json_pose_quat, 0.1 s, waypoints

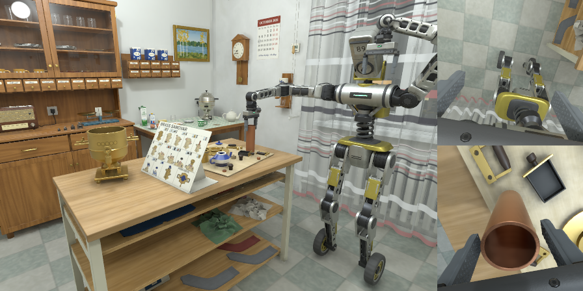R 426 -536 170, 0 0 -100, 100 3 0, 76. L 307 148 528, 0 0 -100, 0 -100 0, 110. Base. Camera 1644 659 524, -60 -76 -27, -78 62 -1
{"right": {"position": [0.426, -0.536, 0.170], "rotation": [0.000, 0.695, 0.719, 0.000], "gripper": 0.076}, "left": {"position": [0.307, 0.148, 0.528], "rotation": [0.000, -1.000, 0.000, 0.000], "gripper": 0.110}, "base": [0.000, 0.000, 0.000]}

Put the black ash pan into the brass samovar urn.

{"right": {"position": [0.427, -0.536, 0.170], "rotation": [0.000, 0.690, 0.724, 0.003], "gripper": 0.036}, "left": {"position": [0.308, 0.149, 0.528]}}
